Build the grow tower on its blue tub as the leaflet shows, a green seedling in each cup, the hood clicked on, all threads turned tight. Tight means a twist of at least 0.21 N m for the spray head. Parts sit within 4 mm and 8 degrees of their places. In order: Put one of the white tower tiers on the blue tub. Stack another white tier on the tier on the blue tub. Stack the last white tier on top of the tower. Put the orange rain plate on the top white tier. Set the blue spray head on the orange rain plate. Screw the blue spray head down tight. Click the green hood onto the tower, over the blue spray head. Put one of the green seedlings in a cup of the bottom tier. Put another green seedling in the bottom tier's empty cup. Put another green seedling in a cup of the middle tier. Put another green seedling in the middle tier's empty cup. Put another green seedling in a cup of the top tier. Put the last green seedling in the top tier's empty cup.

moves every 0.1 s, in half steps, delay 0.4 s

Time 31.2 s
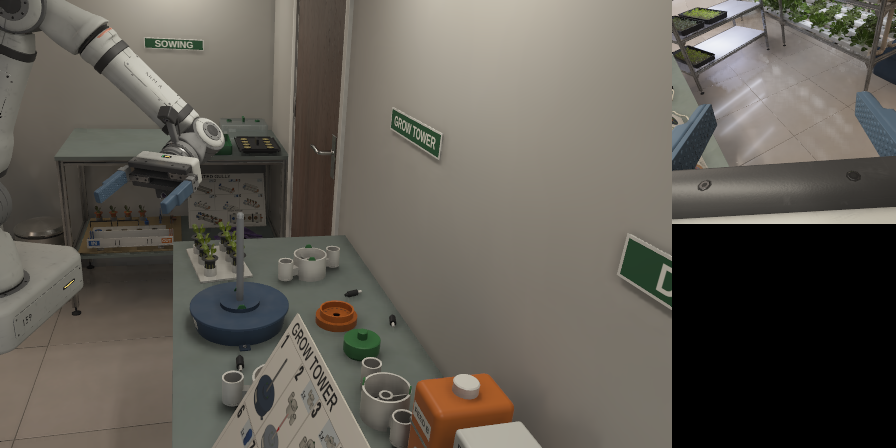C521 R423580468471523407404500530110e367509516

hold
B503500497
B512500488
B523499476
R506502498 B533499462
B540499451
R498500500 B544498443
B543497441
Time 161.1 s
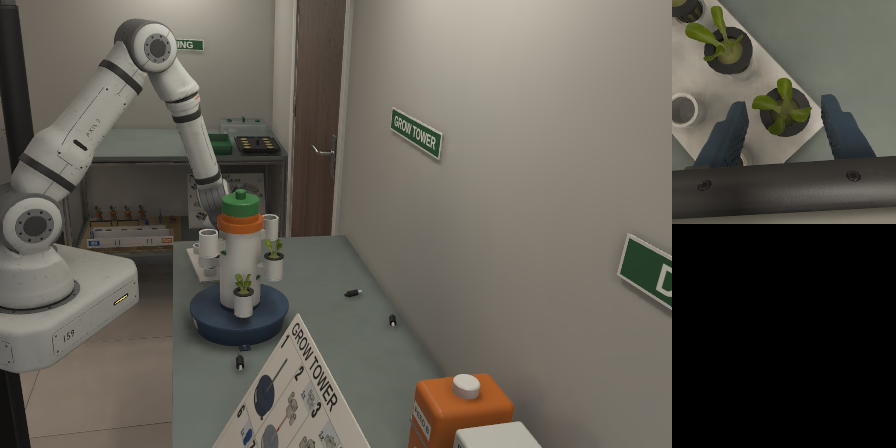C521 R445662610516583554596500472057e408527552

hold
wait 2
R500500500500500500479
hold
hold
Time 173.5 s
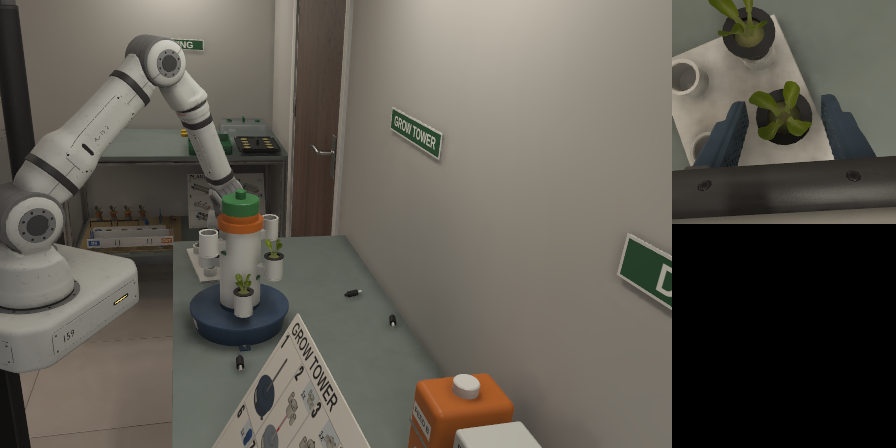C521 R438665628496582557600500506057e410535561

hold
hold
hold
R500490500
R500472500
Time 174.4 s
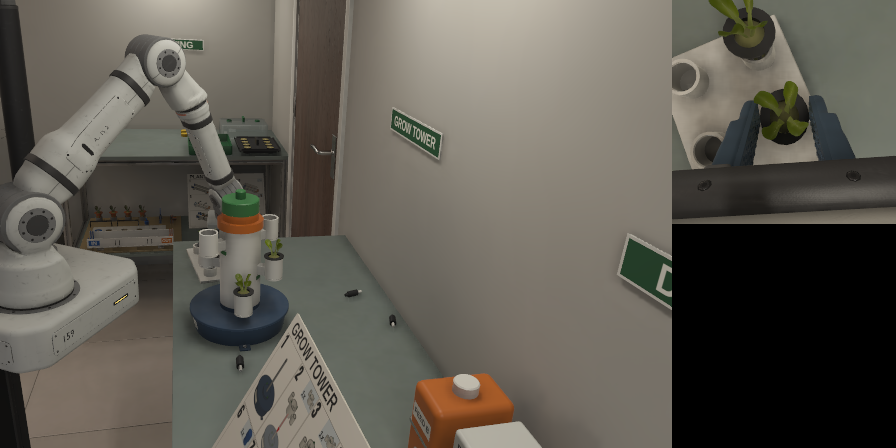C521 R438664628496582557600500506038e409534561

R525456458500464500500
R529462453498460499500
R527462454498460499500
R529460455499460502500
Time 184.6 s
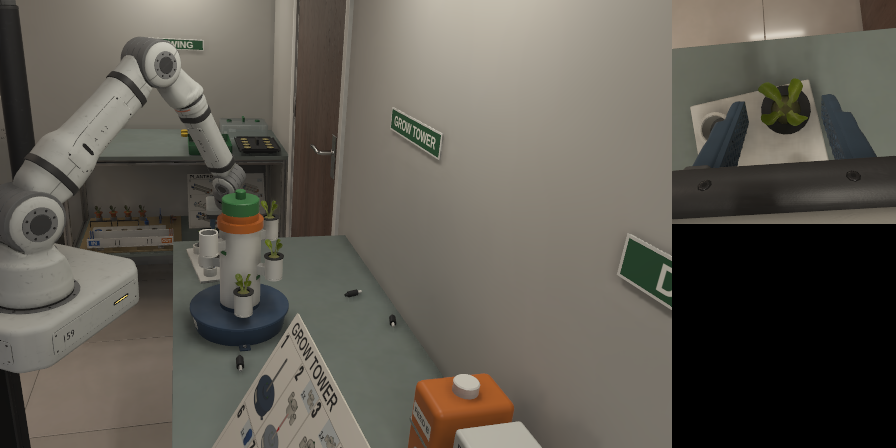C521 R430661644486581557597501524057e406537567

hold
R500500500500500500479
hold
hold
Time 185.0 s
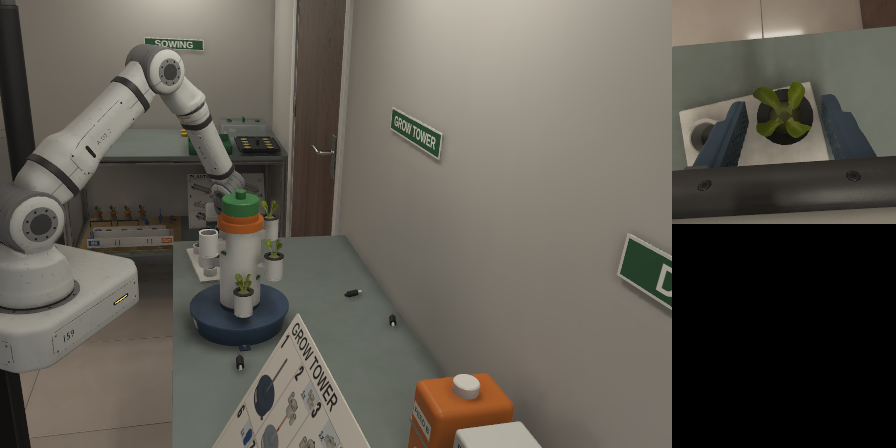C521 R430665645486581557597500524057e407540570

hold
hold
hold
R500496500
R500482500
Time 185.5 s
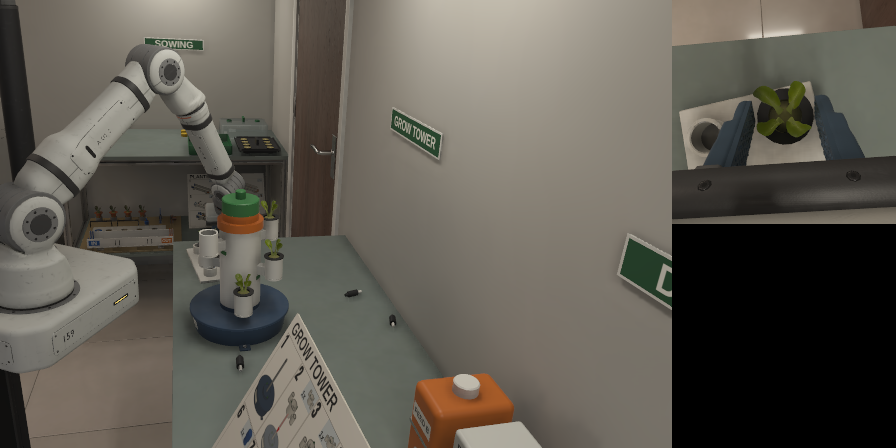C521 R430665645486581557597500524043e407540570

R501464498
R500444494
R500430483500502500500
R500428458500506500500
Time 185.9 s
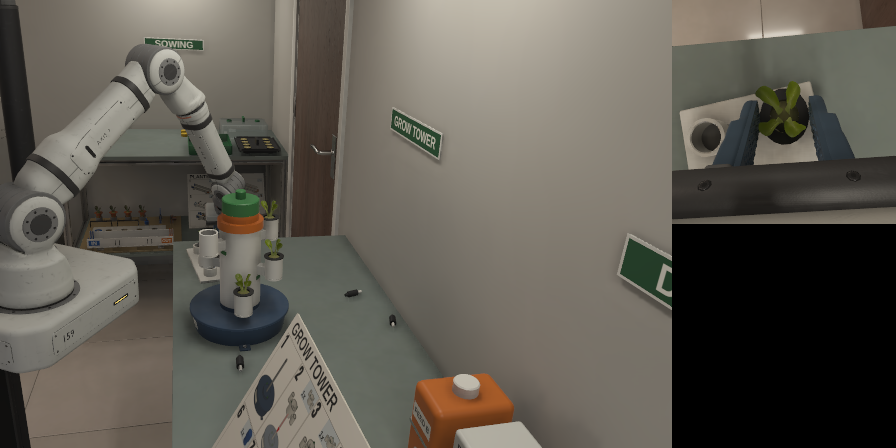C521 R430664645486581557597500524037e407540570

R499432430497510501500
R499436411497510501500
R500438404500510500500
R498442402500512500500
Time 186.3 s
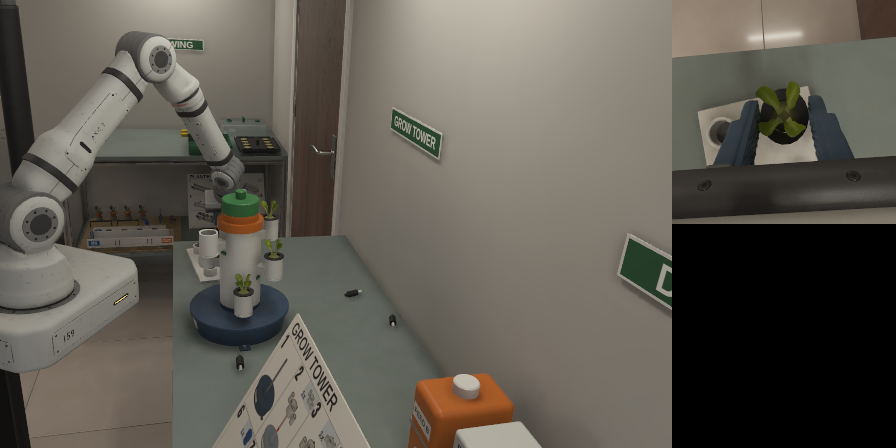C521 R430653643487581557597500523037e404534565

R496442401500512500500
R496442401498512499500
R497444399498512499500
R497444399499512502500
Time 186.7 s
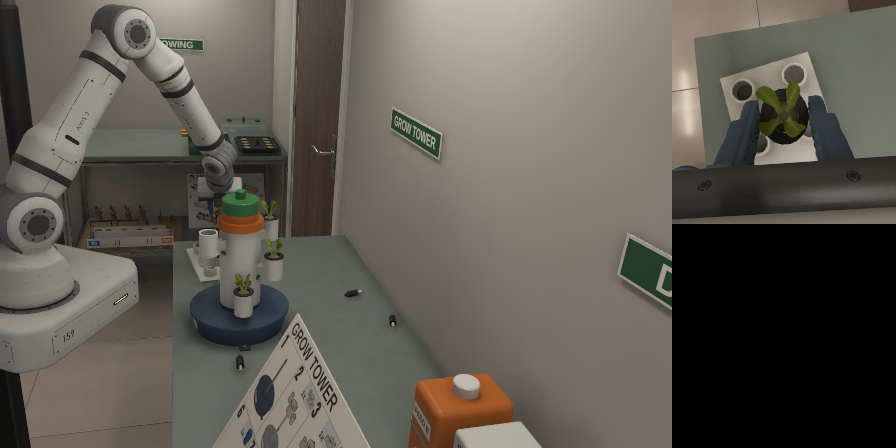C521 R430640626491581558599500516037e398521550

R497446399499512502500
R497446399500512500500
R497448399500514500500
R497448399500514500500
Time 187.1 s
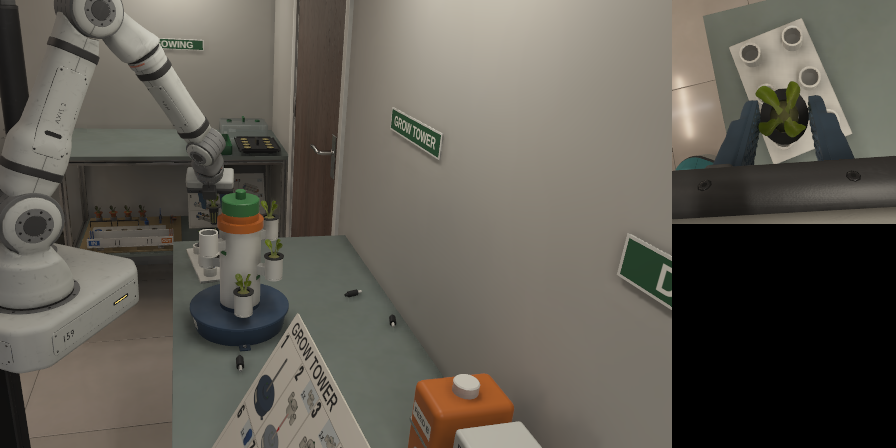C521 R429629606496581558600500507037e389511533

R498448397500514500500
R497450395500514500500
R497452395499514502500
R499458394497514501500
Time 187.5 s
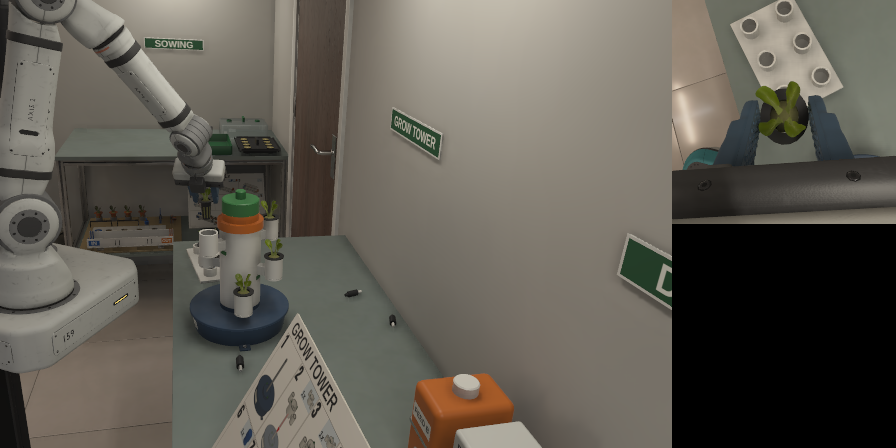C521 R429618586501581559600500498037e375504517

R504462393497514501500
R505468389498516499500
R507474388498516499500
R512484392498516499500
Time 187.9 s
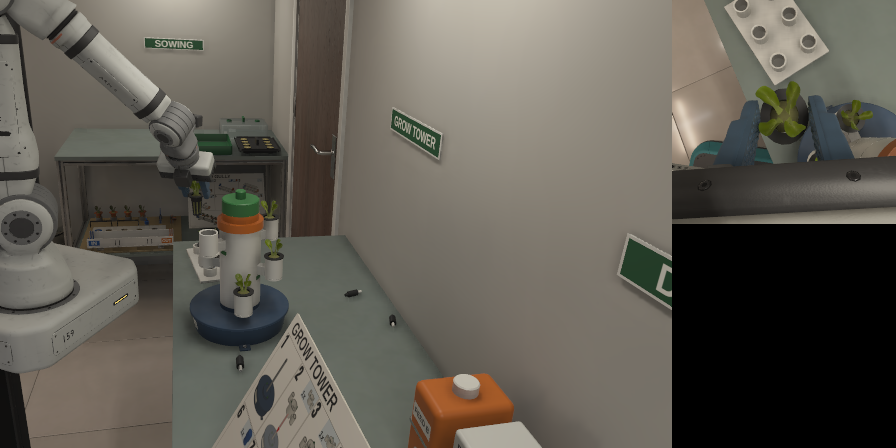C521 R428608565506580559599501488037e358503505

R517492402497514501500
R516498425497510501500
R511500451498506499500
R505502474498504499500
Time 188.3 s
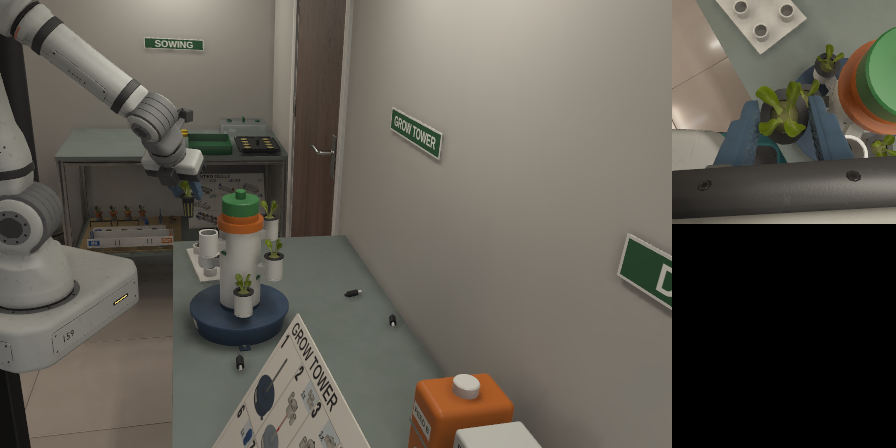C521 R429602543513581558597500478037e343504505

hold
hold
hold
R514500507
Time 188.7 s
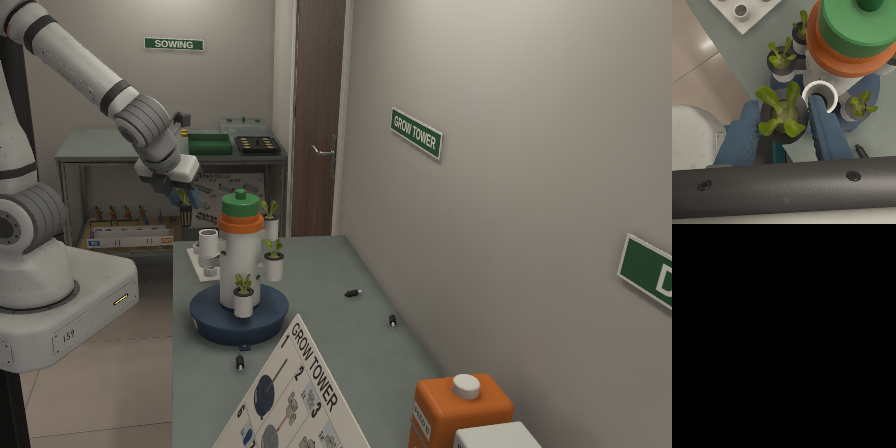C521 R431601530517581556596500471037e343504509

R531502513
R548508519
R552516520
R536528517
R516540508
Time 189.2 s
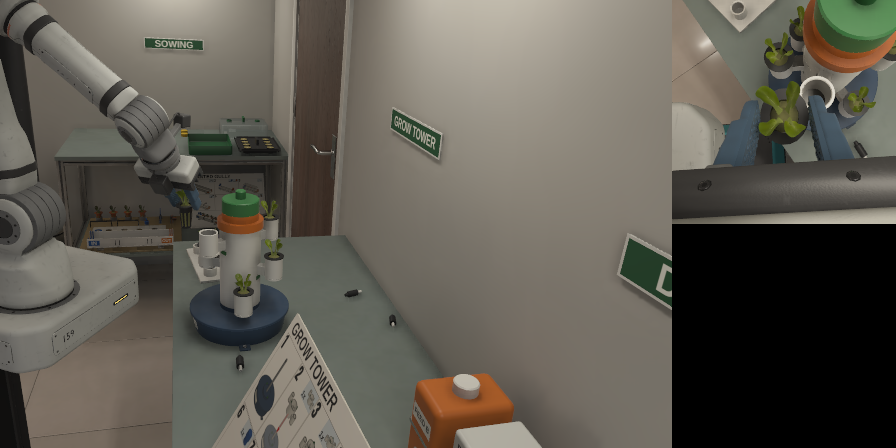C521 R432601530517581556596500471037e344504509

R504548501
R500548500
R500540500
R500526500
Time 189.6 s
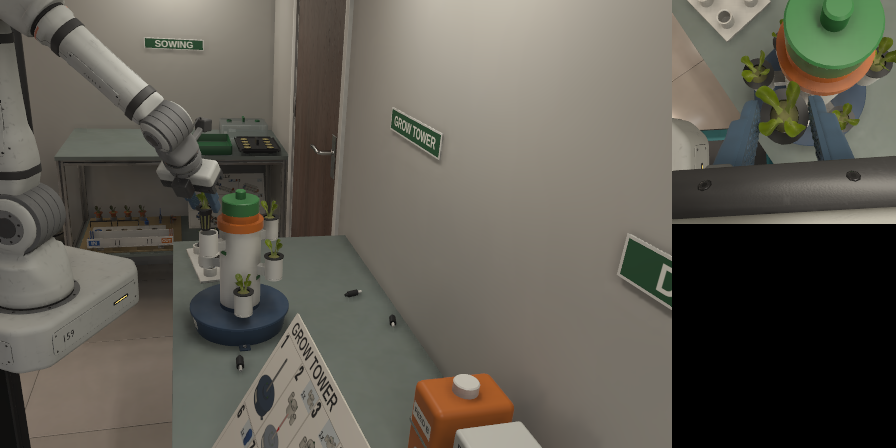C521 R441605534517582555596500471037e355503507

R498514499
hold
hold
R500500500500500500518
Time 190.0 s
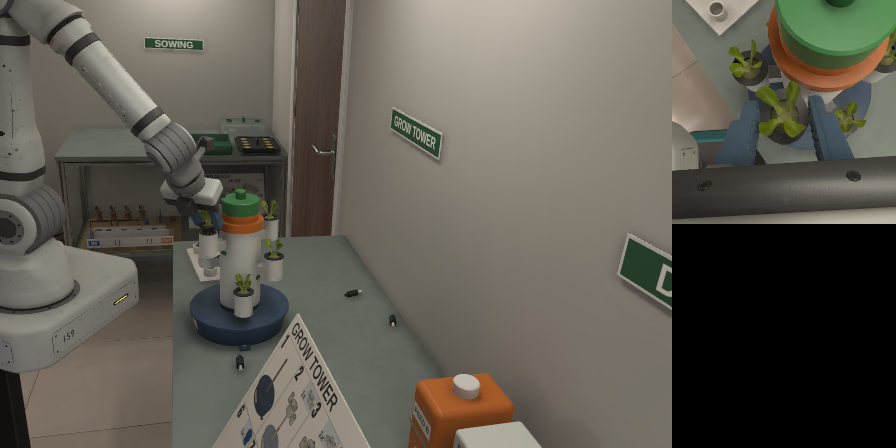C521 R441614534517581556596500471037e363503506

hold
hold
hold
hold
hold
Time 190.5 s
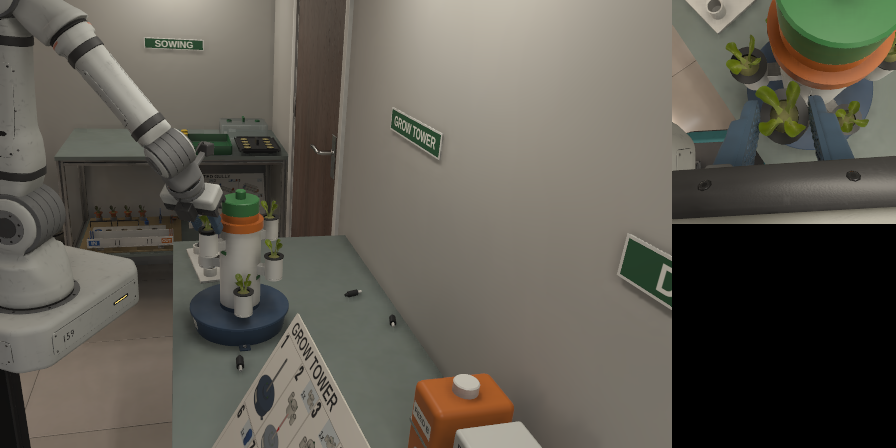C521 R441616534517581555596500471037e364503506

R499498497
R498490493
R495476483
R491458471
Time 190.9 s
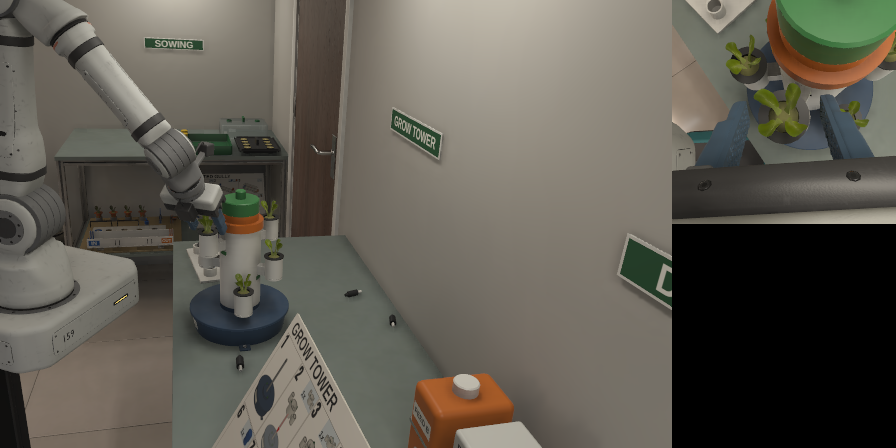C521 R441616534517581555596500471055e364503506

R484446462
R479436457
R475432455
R472436458
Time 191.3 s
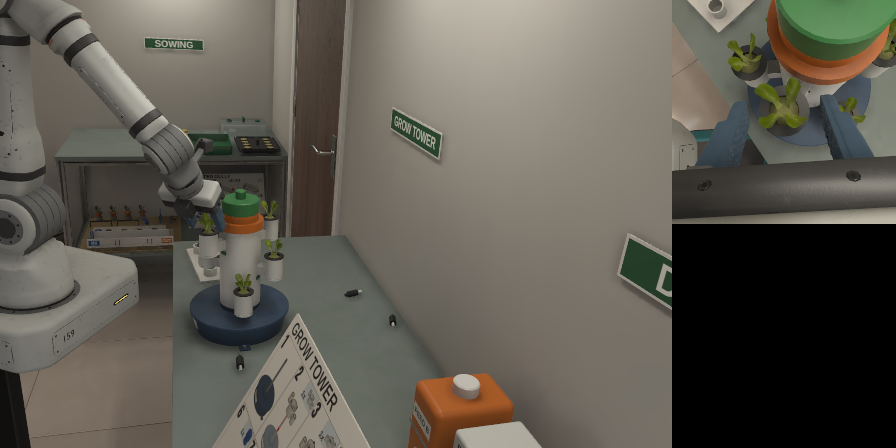C521 R441613532517581556596500471055e362503506

R473444463
R478458471
R486472480
R493486491
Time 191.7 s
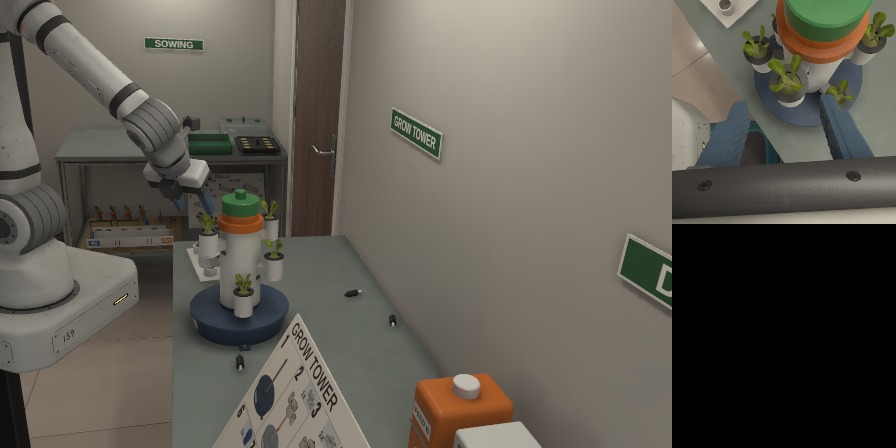C521 R436600523517581556596500471055e350503509

hold
hold
hold
hold
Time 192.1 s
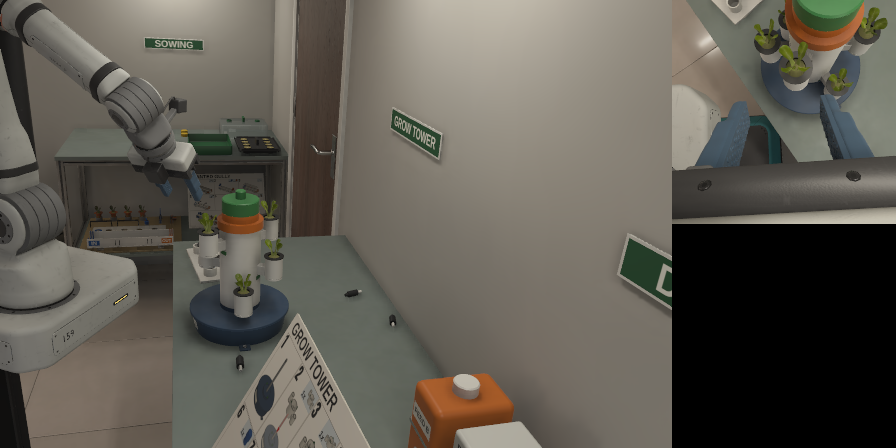C521 R432592518517581556596500471055e343505513

hold
hold
hold
hold
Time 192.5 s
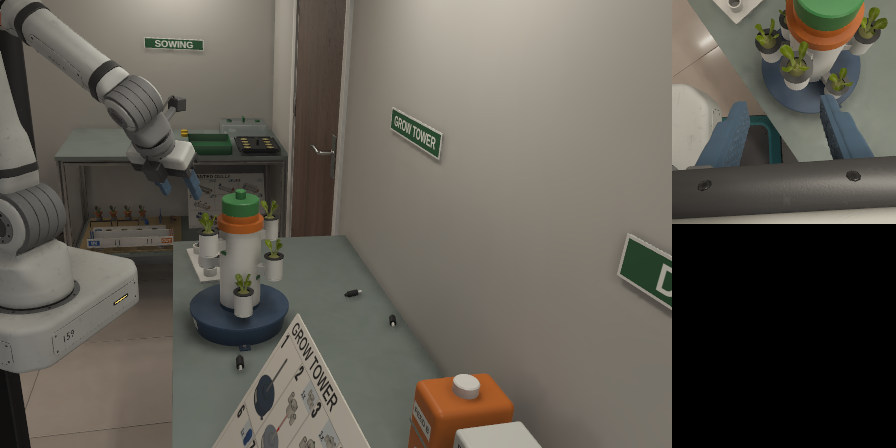C521 R432592518517581556596500471055e342505513

hold
hold
hold
hold
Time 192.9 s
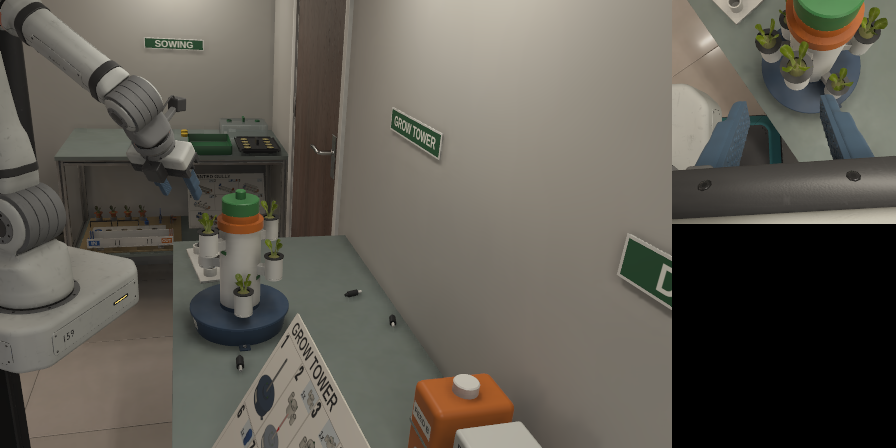C521 R432592518517581556596500471055e342505513

done
